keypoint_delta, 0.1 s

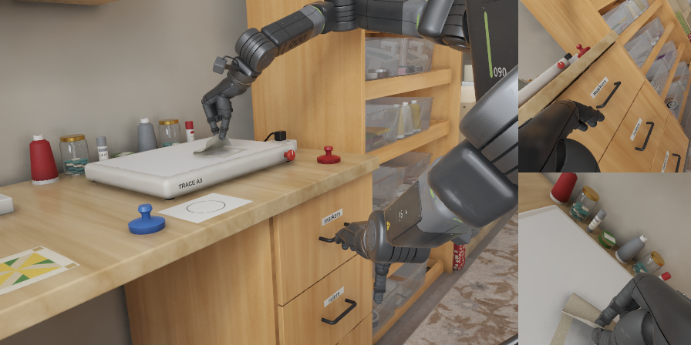R -107 159 1070, -4 100 7, -81 -8 58, 0, tips 15 37 125, 17 50 125, 6 45 63, -10 43 56, -22 41 51. L 174 369 742, -3 91 42, 7 42 -91, 96, tips 15 12 123, 21 -106 124, 4 -106 125, -12 -107 121, -28 -105 102. Camera 484, -1 24 97, 100 6 0

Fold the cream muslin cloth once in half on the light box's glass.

R519500493501499522499497519t501514495i502487495m500500500r500500500l500500500 L500500500t500500500r500500500l500500501
